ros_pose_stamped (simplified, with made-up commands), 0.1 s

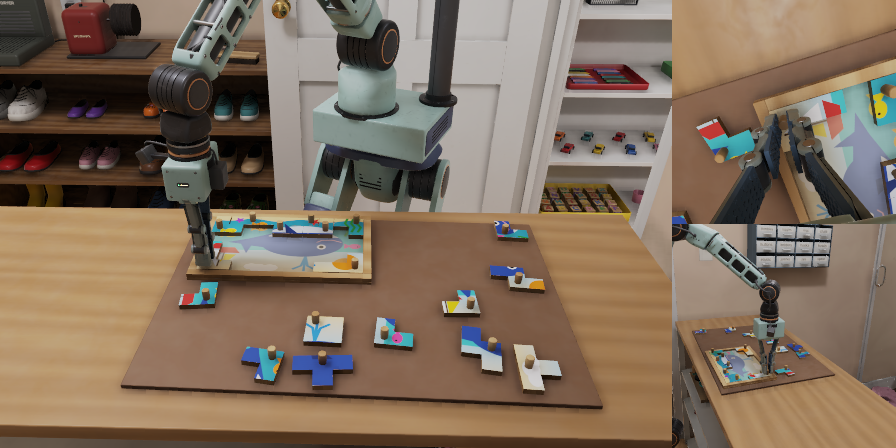R 586 -51 48, 0 0 -100, -93 -36 0, 10. Base. Camera 1217 507 618, -76 -37 -54, -44 90 0
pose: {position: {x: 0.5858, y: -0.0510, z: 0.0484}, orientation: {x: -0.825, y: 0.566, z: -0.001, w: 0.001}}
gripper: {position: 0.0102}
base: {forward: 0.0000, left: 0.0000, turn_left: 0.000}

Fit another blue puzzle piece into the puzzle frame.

pose: {position: {x: 0.5860, y: -0.0509, z: 0.0477}, orientation: {x: -0.825, y: 0.566, z: 0.001, w: 0.000}}
gripper: {position: 0.0000}
